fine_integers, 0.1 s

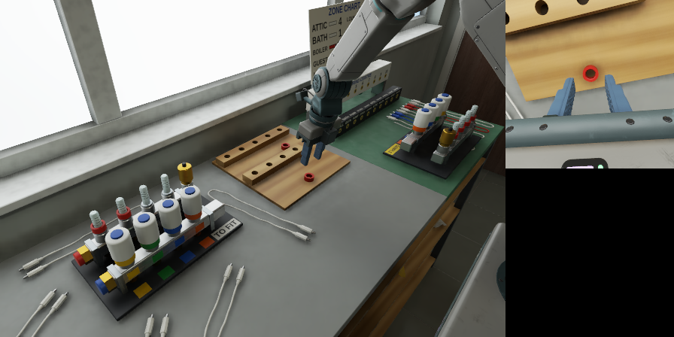R 595 -134 84, 15 -2 -99, -14 -99 0, 40. Base. Camera 189 502 571, 57 -58 -58, -71 -70 0
59472,-13368,8394,31152,-2177,2380,3973,0,0,0

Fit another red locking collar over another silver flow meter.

59466,-13463,7285,31154,-2182,2378,3973,7,0,-3
